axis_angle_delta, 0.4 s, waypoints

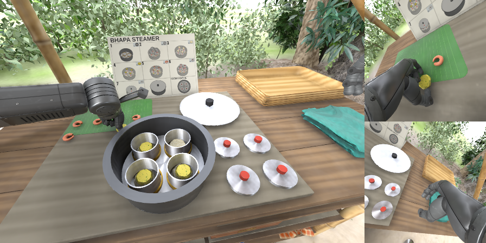R 456 -325 242, -1 0 -100, 100 0 -1, 33, tips 15 23 124, 23 71 125, 7 71 125, -10 40 66, -21 39 59. L 579 262 15, 0 0 -100, -84 -55 0, 29, tips 16 -16 107, 16 -77 107, 6 -43 74, -10 -40 66, -21 -39 59. Base. Camera 193 5 379, 77 6 -63, 6 -100 -1

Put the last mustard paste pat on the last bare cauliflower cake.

right position: 0.0 0.0 0.1; gripper: 3.3; thumb: 0.0 -0.1 0.0; index: 0.0 0.0 0.0; middle: 0.0 0.0 0.0; ring: 0.0 0.0 0.0; little: -0.1 0.0 0.0
left position: 0.0 -0.1 -0.1; rotation: -0.90 0.21 0.39 0.1; gripper: 2.4; thumb: 0.1 -0.5 0.0; index: 0.1 0.4 0.1; middle: 0.0 0.0 0.0; ring: 0.0 0.0 0.0; little: 0.0 0.0 0.0
base: 0.0 0.0 0.0
